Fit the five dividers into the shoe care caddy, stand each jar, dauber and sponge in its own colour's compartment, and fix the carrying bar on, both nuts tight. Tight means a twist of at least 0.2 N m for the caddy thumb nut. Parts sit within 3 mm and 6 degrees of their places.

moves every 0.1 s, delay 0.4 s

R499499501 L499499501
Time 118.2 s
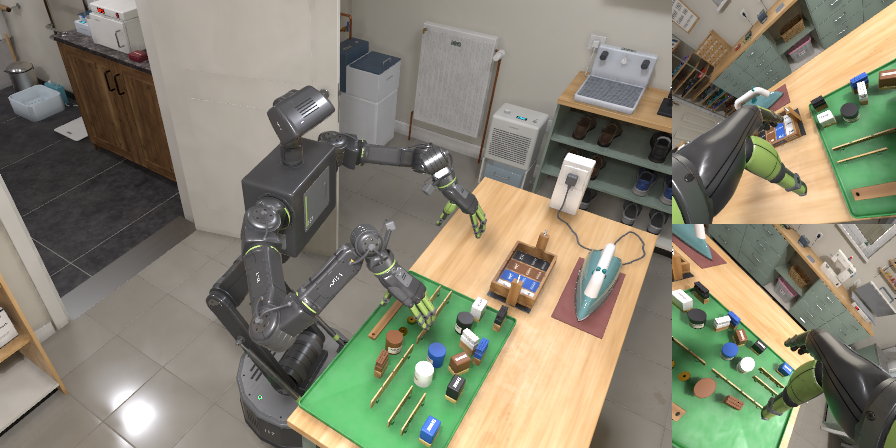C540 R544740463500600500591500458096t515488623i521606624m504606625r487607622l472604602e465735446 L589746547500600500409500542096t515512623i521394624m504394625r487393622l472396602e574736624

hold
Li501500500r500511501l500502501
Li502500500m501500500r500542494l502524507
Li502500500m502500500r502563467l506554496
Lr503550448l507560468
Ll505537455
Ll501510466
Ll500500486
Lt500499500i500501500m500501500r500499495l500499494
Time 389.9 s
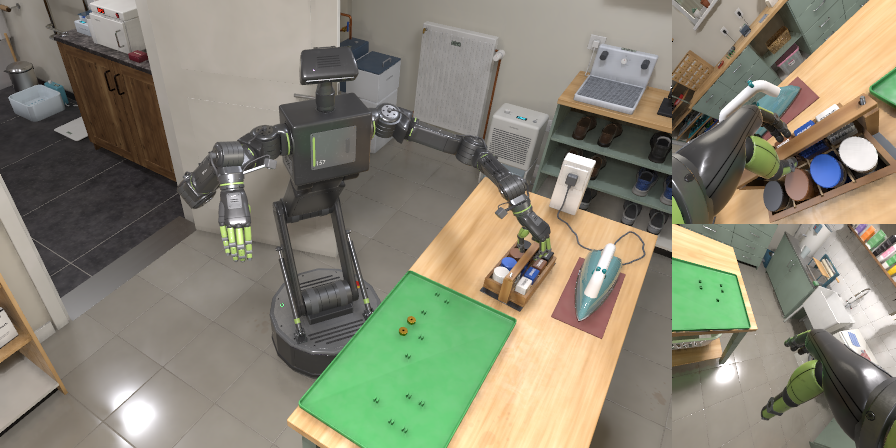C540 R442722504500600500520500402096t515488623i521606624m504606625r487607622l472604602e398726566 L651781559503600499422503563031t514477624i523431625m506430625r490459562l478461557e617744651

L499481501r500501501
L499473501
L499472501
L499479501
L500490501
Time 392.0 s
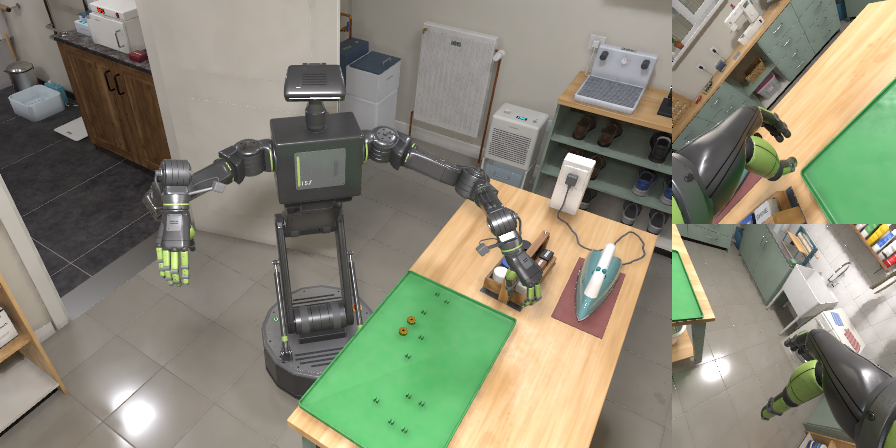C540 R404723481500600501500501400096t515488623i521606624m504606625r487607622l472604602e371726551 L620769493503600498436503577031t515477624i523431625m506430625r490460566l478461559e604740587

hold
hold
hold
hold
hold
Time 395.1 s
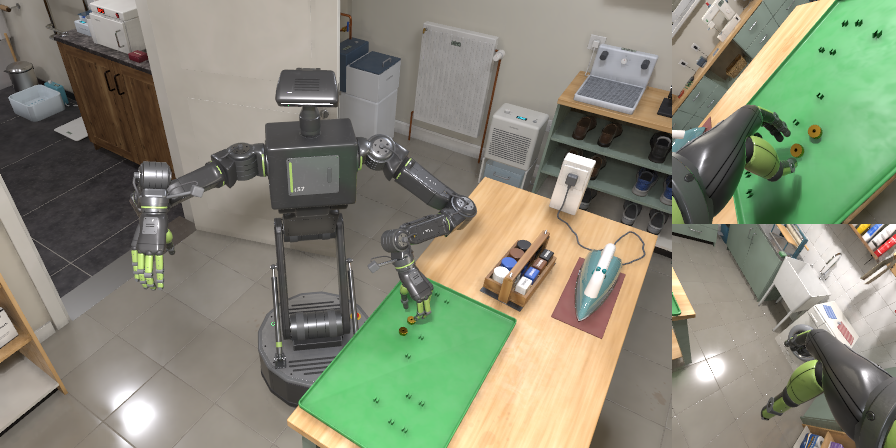C540 R397722479500600500497500400096t515488623i521606624m504606625r487607622l472604602e368726549 L556795511500600500435500576034t514478624i523429625m506429625r490460566l478461559e597757582

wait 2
L501509502
L502519502
L502521502
L501518501
L500511501e500501501
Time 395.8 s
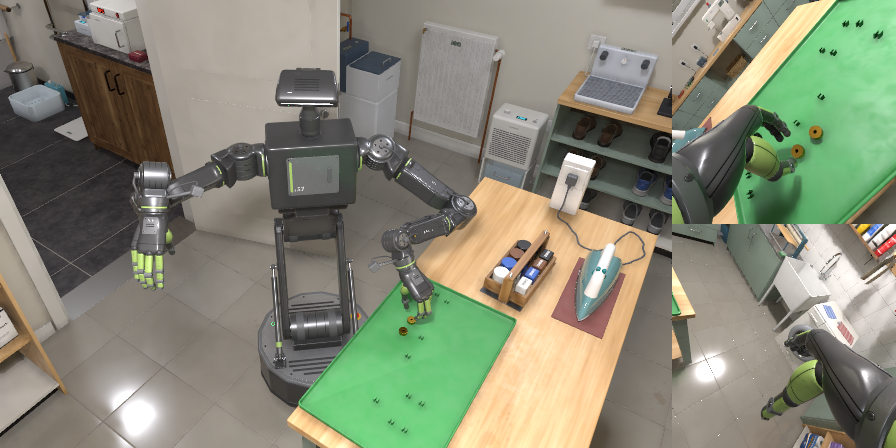C540 R397722479500600500497500400096t515488623i521606624m504606625r487607622l472604602e368726549 L556795511500600500436500576034t514478624i523429625m506429625r490460566l478461559e597757582

hold
hold
Lt501494500i500505500m500506500
Lt501498500i500501501m500501500
Lt501493499i500502500m500503499r500500499
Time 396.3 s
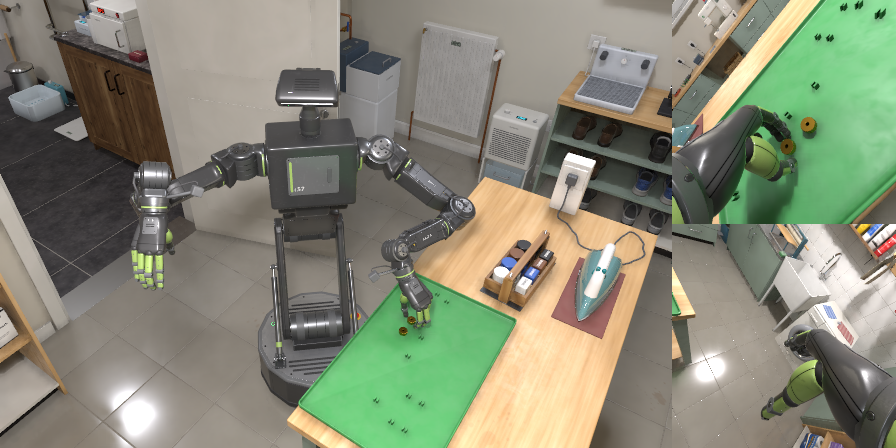C540 R397722479500600500497500400096t515488623i521606624m504606625r487607622l472604602e368726549 L556805512500600500436500576034t514478624i523429625m506429625r490460566l478461559e597759584

Lt500496500i500505500m500505500r500500501
Lm500505500r500500501
Lt500497500i500505500m500504500
Lt500498500i500501500m500501500
Lt501493498i500503499m500503499r500500498l501500499
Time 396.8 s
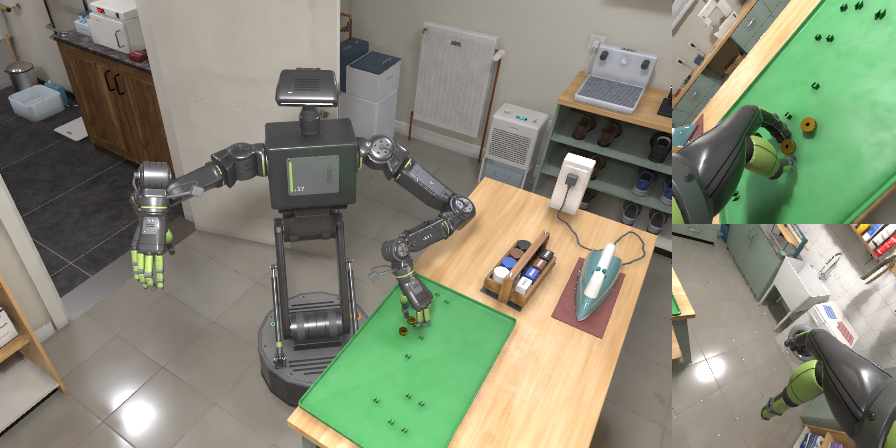C540 R397722479500600500497500400096t515488623i521606624m504606625r487607622l472604602e368726549 L556805512500600500436500576024t515472624i523432625m506433625r490460565l478461559e597759584

Lt501487496i499505498m500505498r500500497l501500497
Lt501486496i499506498m500506497r500500497
Lt501487496i499508498m500507497r500500497l501500497
Lr500500497
Lt500492498i499506499m500504499r500500497l500500498
Lr500500497l500500498
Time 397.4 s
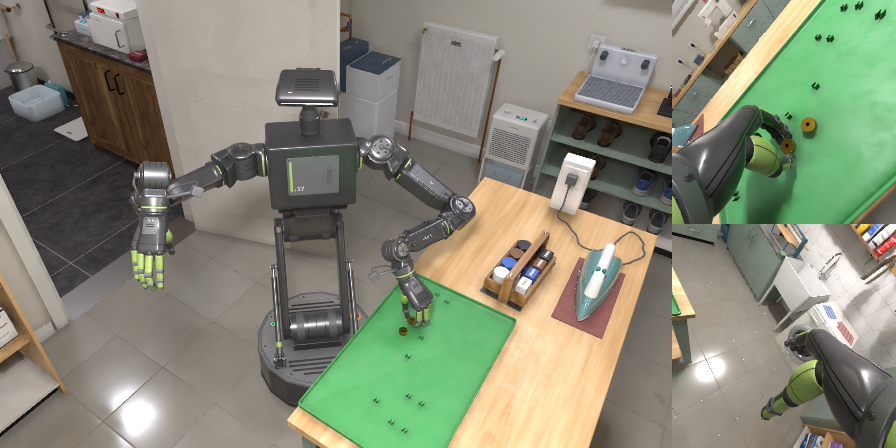C540 R397722479500600500497500400096t515488623i521606624m504606625r487607622l472604602e368726549 L556805512500600500436500576019t515469624i524435625m506436625r490460564l479461557e597759584

Lr500500497l500500498
L501497501l500499498
L503485502500498500500
L507471503500496500500t501491498r499499498l500499499
L515465506500491500500
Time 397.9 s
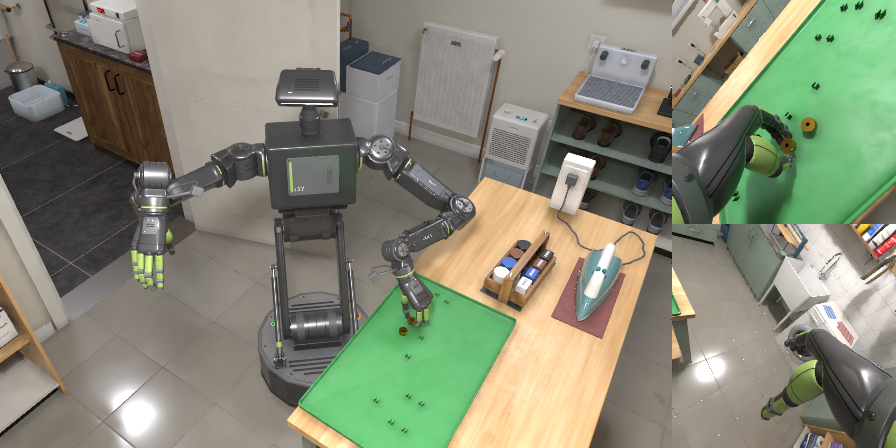C540 R397722479500600500497500400096t515488623i521606624m504606625r487607622l472604602e368726549 L556805512500600500436500576019t515469624i524435626m506436625r490460560l479461554e597759584

L525465509500486500500
L530471511500483501500r500498499l500499499
L531480511500482501500t501489497i499506498
L531486510500482500500t501491497
L531489510500482499500r500499499e507491507
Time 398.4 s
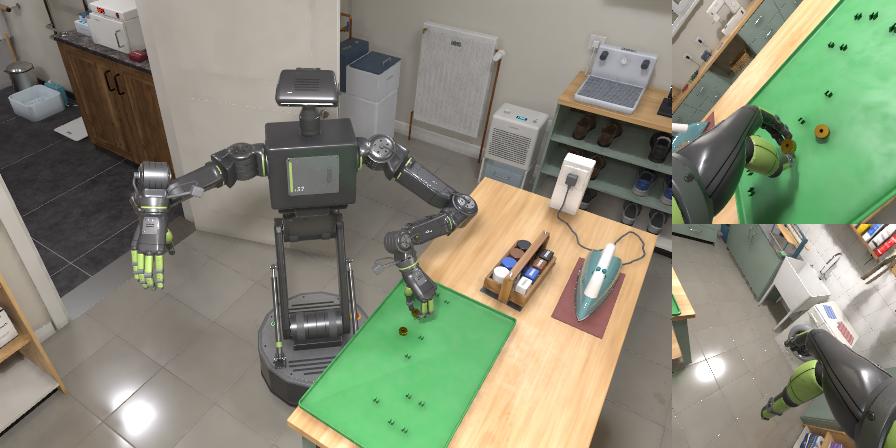C540 R397722479500600500497500400096t515488623i521606624m504606625r487607622l472604602e368726549 L560794513500600500430500571019t515470624i524435626m506437625r490459557l479459552e598756584

L531490511500482500500e508488508
L531490511500482500500i499505499e509484508
L531491511501482500500e509480507
L531491510501482500500e508478506
L531490510500482500500e506483506
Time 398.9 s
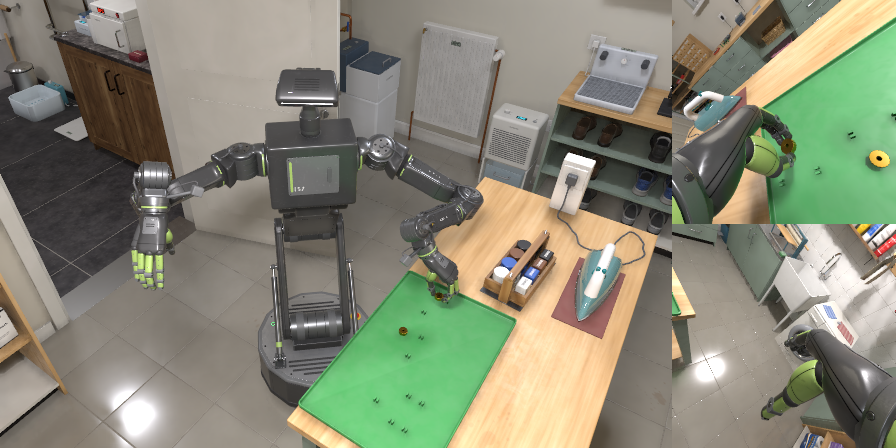C540 R397722479500600500497500400096t515488623i521606624m504606625r487607622l472604602e368726549 L579784518500600500409500541019t515470624i524435625m506437625r490457556l478458551e604749589

L531490511500482500500e506485508
L530491511500483500500e505485507
L531490510500483500500e505482507
L530490510500482500500e504482505
L530490510500482500500e503483504
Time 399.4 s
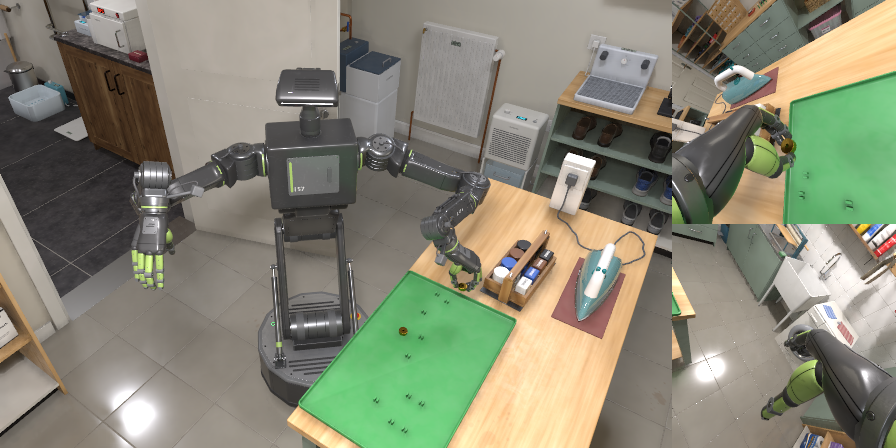C540 R397722479500600500497500400096t515488623i521606624m504606625r487607622l472604602e368726549 L596779524499600500400499507019t515470624i524435626m506437625r490457556l478458551e608739593

L530491511500482500500e502486503
L530491511500482500500e502485502
L530491511500483500500e501486500
L530491510500483500500
L525498509500485500500
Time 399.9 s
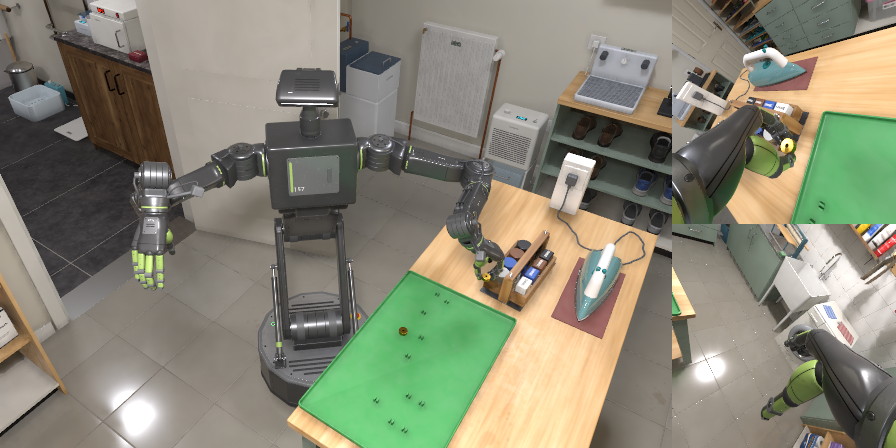C540 R397722479500600500497500400096t515488623i521606624m504606625r487607622l472604602e368726549 L612775529499600500403499476019t515470624i524435626m506437625r490457556l478458551e610731596

L519504507500489500500
L510503504500494499500
L503500502500498499500
hold
hold
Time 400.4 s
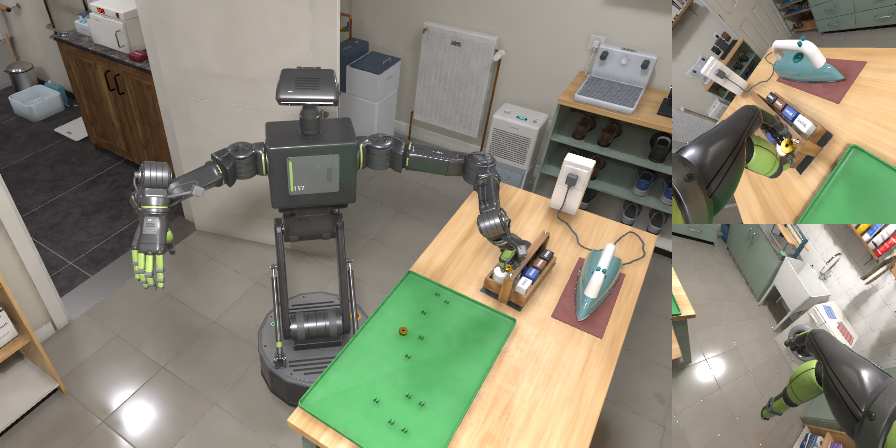C540 R398722479500600500497500400096t515488623i521606624m504606625r487607622l472604602e368726550 L629772534499600500417499444019t515470624i524435626m506437625r490457556l478458551e610726597

hold
L499499501
L498499501
hold
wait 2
L500503501
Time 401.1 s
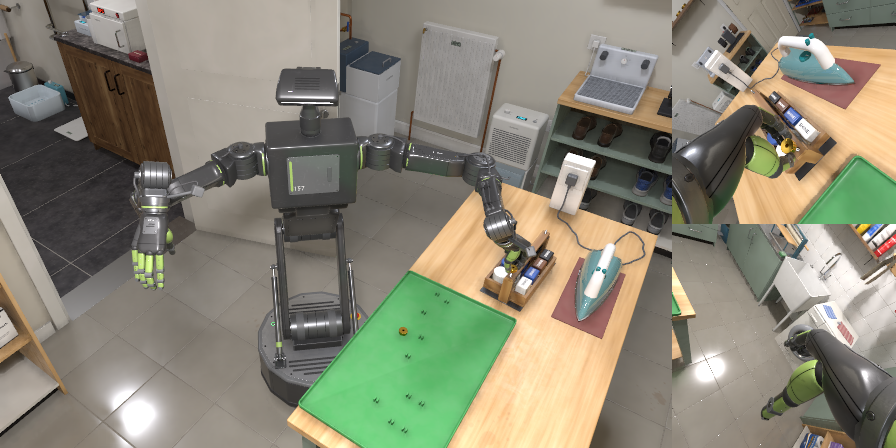C540 R398722479500600500497500400096t515488623i521606624m504606625r487607622l472604602e368726550 L631773535500600500419500442019t515470624i524435626m506437625r490457556l478458551e610727597

L501506501499500501500
L501504502
hold
L499499502
L498499501
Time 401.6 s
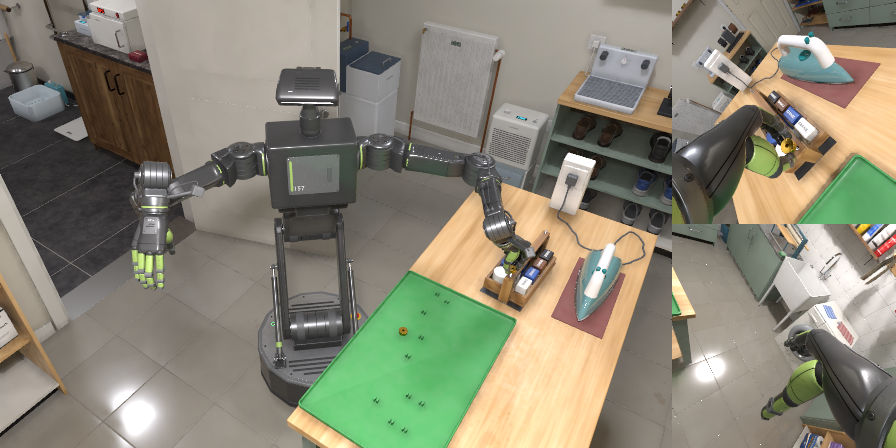C540 R397722479500600500497500400096t515488623i521606624m504606625r487607622l472604602e368726550 L631774535499600500419499442019t515470624i524435626m506437625r490457556l478458551e610727597

L499499500
L499499499
L500499500
L501498501
L501498502
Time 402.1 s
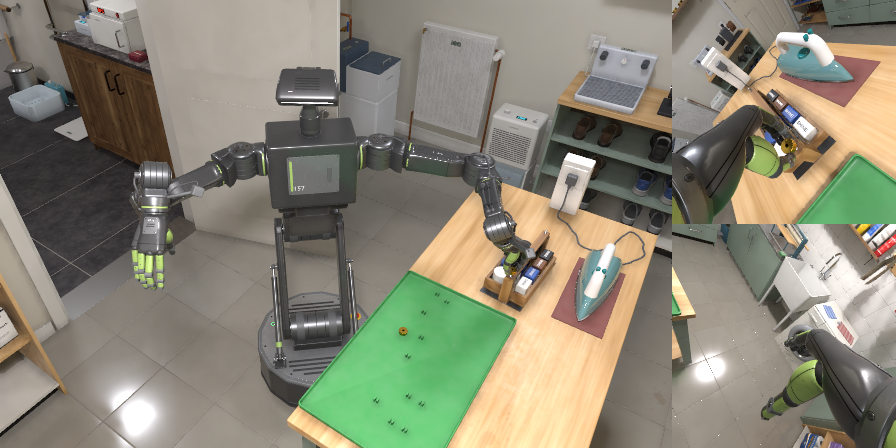C540 R398722479500600500497500400096t515488623i521606624m504606625r487607622l472604602e368726550 L631775535499600499419498442019t516470624i524435626m506437625r490457556l478458551e610727597

L500498503
L499499502
L499500501
L499501501
L499501501
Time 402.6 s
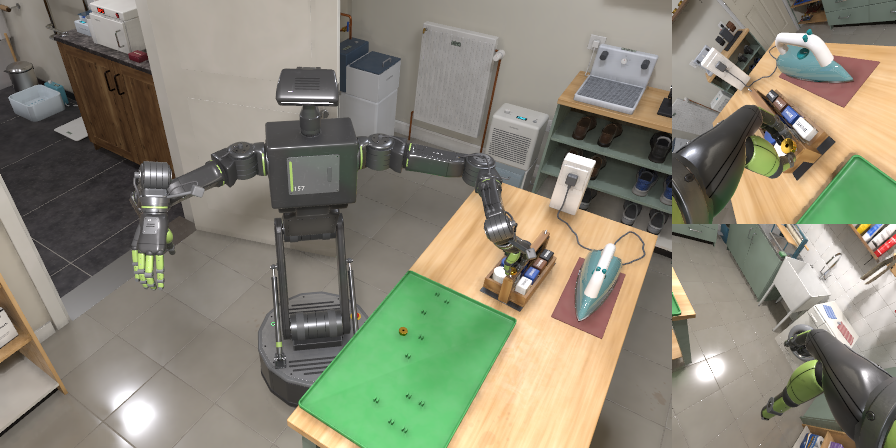C540 R397722479500600500497500400096t515488623i521606624m504606625r487607622l472604602e368726550 L631775535499600499419498442019t516470624i524435626m506437625r490457556l478458551e610727597

Le499493497
Le499493497
hold
Lt501492498i499506498
L500499501
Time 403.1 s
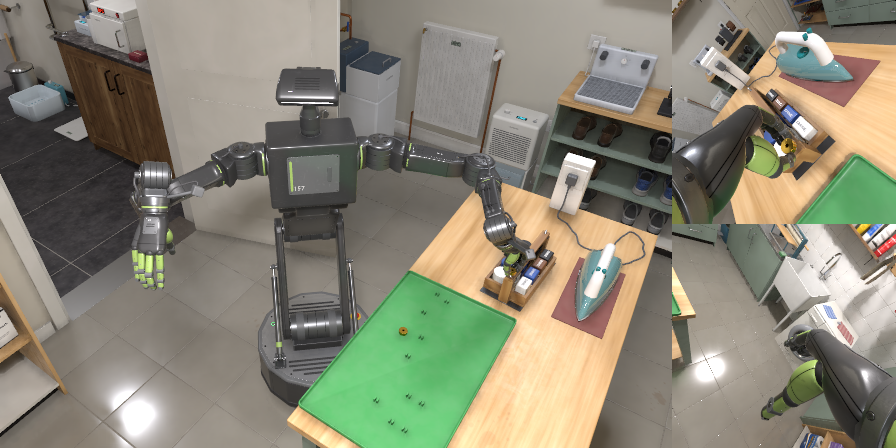C540 R398722479500600500497500400096t515488623i521606624m504606625r487607622l472604602e368726550 L631776535499600499419499442019t516470624i524435626m506437625r490457556l478458551e610727597

L500502501
L500504501
hold
hold
L499500501500502500500
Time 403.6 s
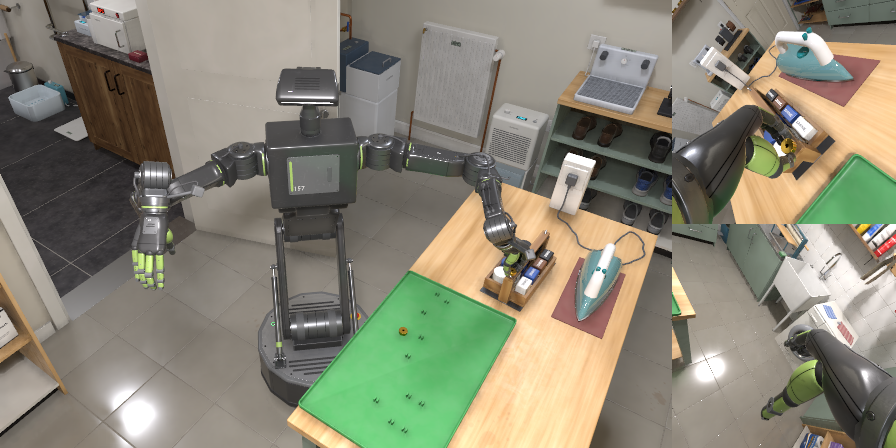C540 R397722479500600500497500400096t515488623i521606624m504606625r487607622l472604602e368726550 L631776535499600499419498442019t516470624i523435625m506437625r490457556l478458551e610727597

L499500501500508500500
L500499502500526500500
L500499502499545499500t500489497i500506498
L500499502499553499500t500488497
L500499502499554499500t500487497i499507498
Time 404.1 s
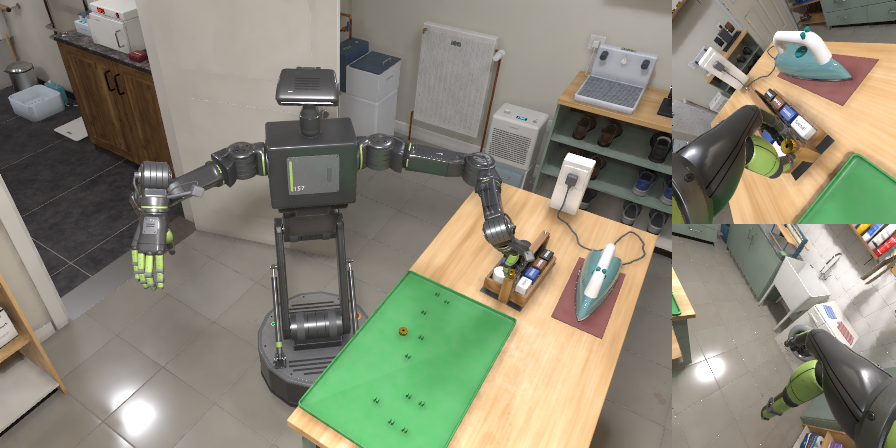C540 R397722479500600500497500400096t515488623i521606624m504606625r487607622l472604602e368726550 L631777535499600499416499446019t516471624i523436625m506438625r490457556l478458551e611727599

L501498501499555499500t499487497m500504499
L501498501499554500500i499508498e498499544
L500498501498549500500
L500498501498544500500
Re499500500 L500498501499542500500e498502515
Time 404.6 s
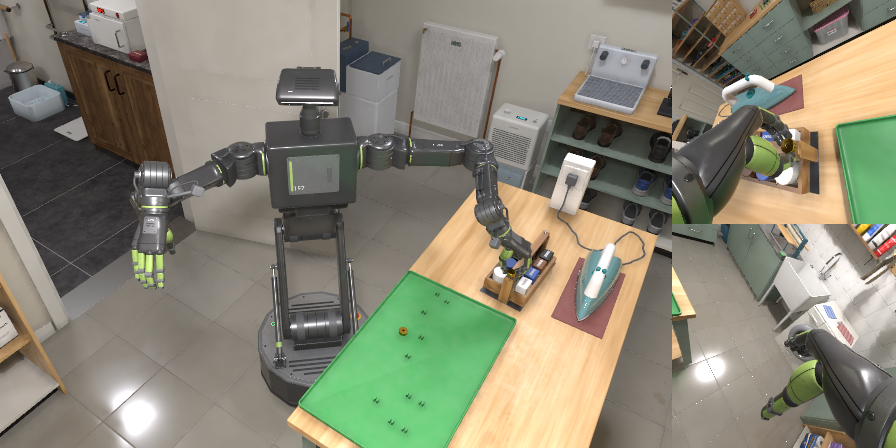C540 R397722480500600500497500400096t515488623i521606624m504606625r487607622l472604602e368726550 L631777535499600500404499528018t517469624i524435625m506438625r490457556l478458551e613726617

L500498501499540500500
L500498501499539500500
L500498501499539500500i498509497m499506497
L500498501499540500500
L499498501499541501500
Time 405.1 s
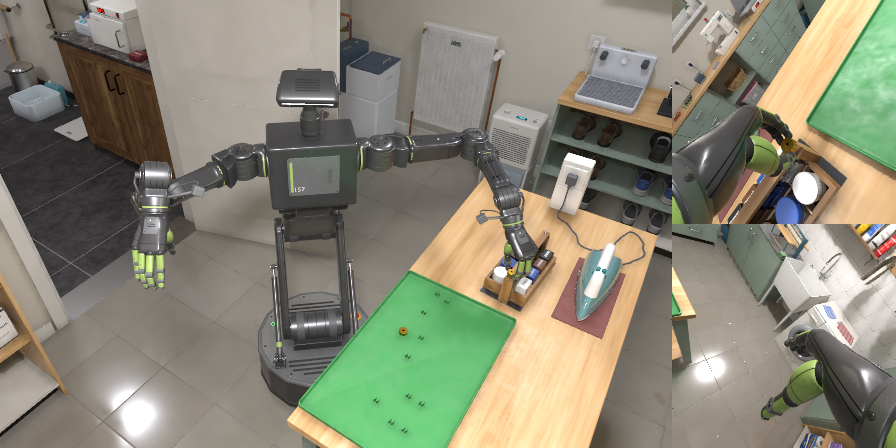C540 R398722479500600500497500400096t515488623i521606624m504606625r487607622l472604602e368726549 L631777535499600501461499592018t516469624i525435625m507437625r490457556l478458551e612726633

L499498501499544501500e502499466
L499498501499548500500
L499499501499551500500
L498499501499553500500t501491497m501505498
L498499501499541500500t501494498i499508498m501504499
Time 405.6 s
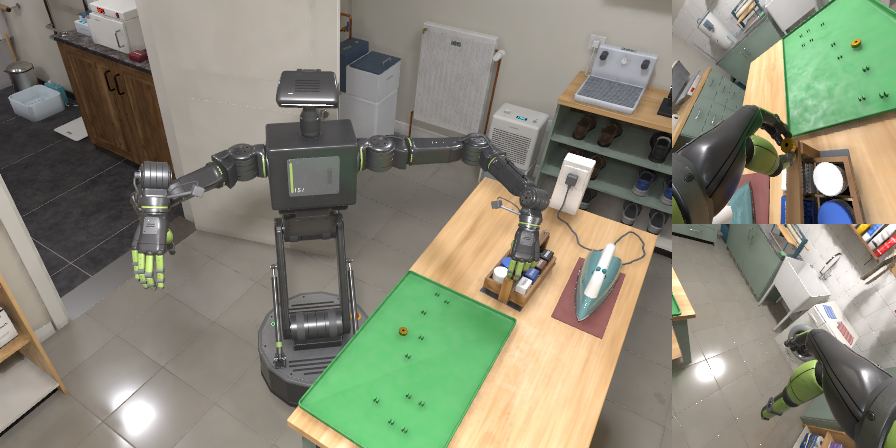C540 R398722479500600500497500400096t515488623i521606624m504606625r487607622l472604602e368726550 L632777535499600500544500590017t515468624i524434625m505437625r490457556l478458551e613727623

L498499501500524500500t501495499
L498499502500512499500t501497500i499503500m500501500
L499499503t500499500i500499500m499499500
L500499503501495500500t500501500i500496500m499497500
L500499502501486500500t500503500i500495500m500495500
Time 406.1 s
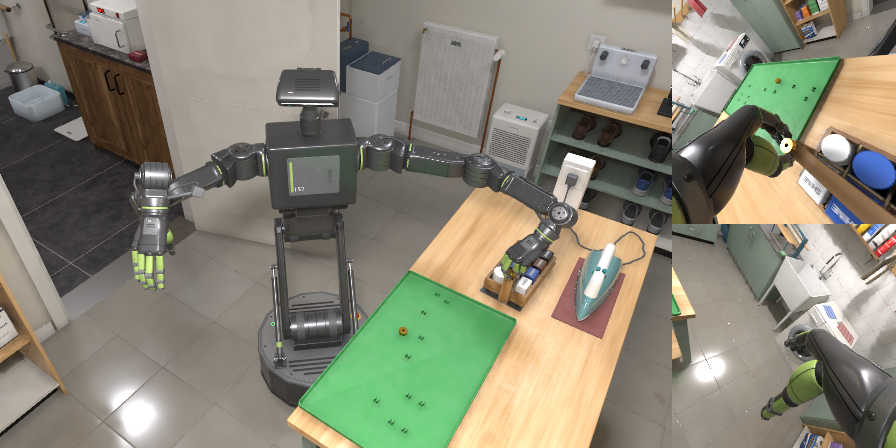C540 R398722479500600500497500400096t515488623i521606624m504606625r487607622l472604602e368725550 L632777534498600499595502532018t515469624i524435625m506437625r490457556l478458551e610728596

L499499502501471500500i500495500
L499498502501455501500i500499500
L499497502500448501500t501503500r500501502l500501501
L499497501499448501500m500499500r500502506l501502505
L498497501499452501500
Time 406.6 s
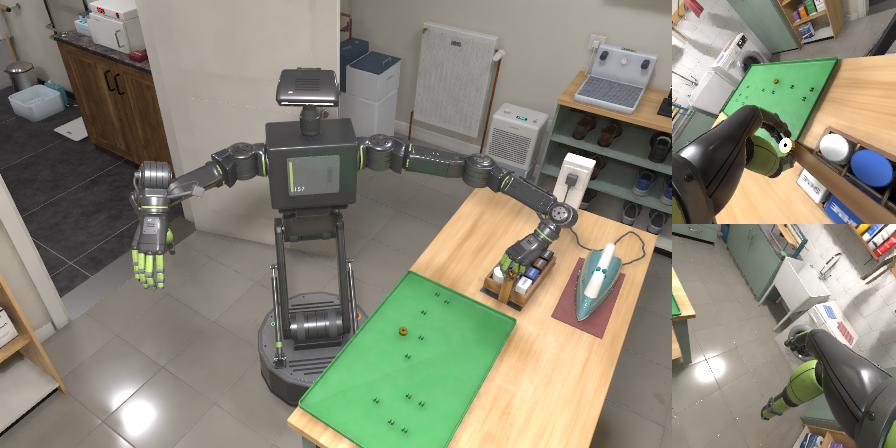C540 R398722479500600500497500400096t515488623i521606624m504606625r487607622l472604602e368725550 L632777535499600500591501542025t514472624i524431625m505432625r490457556l478458551e611728598

L498498500499456501500t500501500r500501504
L498498500500459500500l500500502
L498498501500461500500l500500501
L498498501499461501500r500500501
L498498501499461501500r500500502l500500501
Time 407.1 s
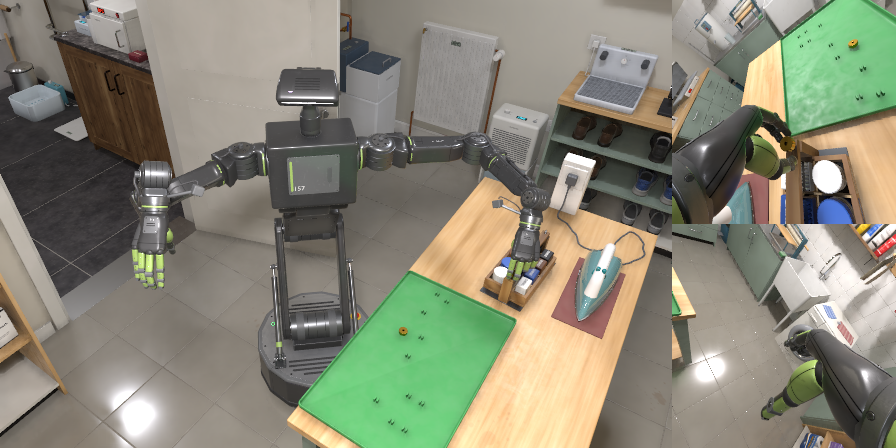C540 R397722480500600500497500400096t515488623i521606624m504606625r487607622l472604602e368725550 L632778536499600501521499598030t515475624i524430625m506430625r490459561l479460555e613726626

L498498501500459500500
L498499500501457500500t500501500r500500502l500500502e503508483
L499499499501454501500
L499499500501449501500r500500501
L498499500501446501500m501500500r500500501
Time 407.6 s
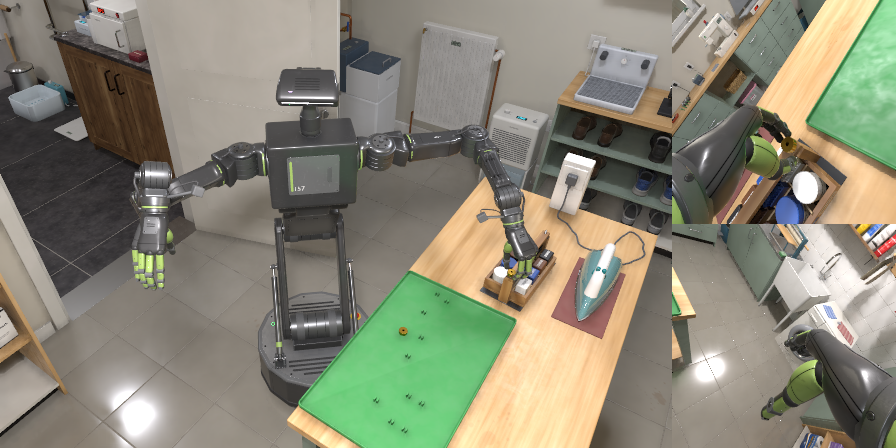C540 R398722479500600500497500400096t515488623i521606624m504606625r487607622l472604602e368725550 L631777536498600500442499581030t515475624i524430625m506430625r490460564l478460557e612724633

L498500500501445501500l501501501
L498499500502445501500
L498500501502445501500e492494448
L498500501502456501500
L499496501501478500500
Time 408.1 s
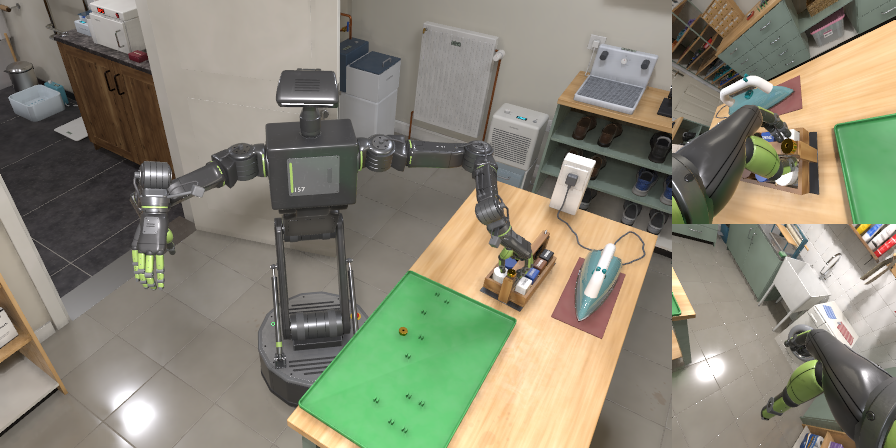C540 R398722479500600500497500400096t515488623i521606624m504606625r487607622l472604602e368726549 L631777535498600498400498510031t515476624i524430625m506430625r490460565l478460559e613729618

L498500502
Le499487496
hold
hold
Le499487497
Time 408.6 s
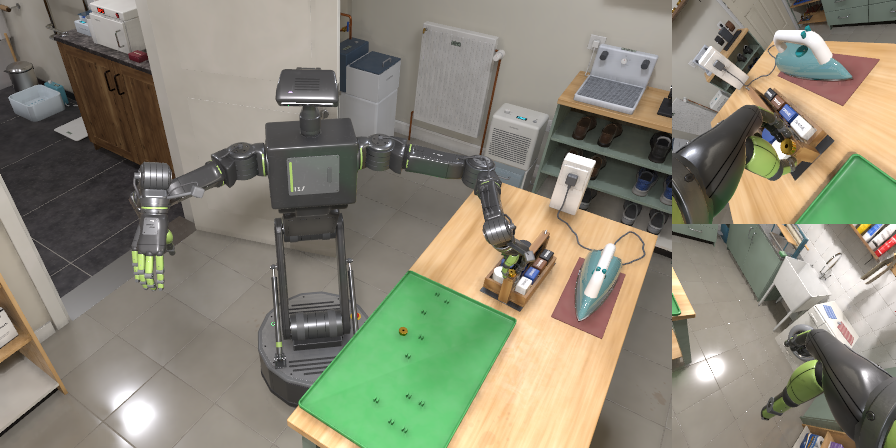C540 R397722479500600500497500400096t515488623i521606624m504606625r487607622l472604602e368725550 L631777535499600499419499442031t515476624i524430625m507430625r490460566l479461560e610729598

L500499500
Le499487497
Le499487497
Le499487497
Le499487497
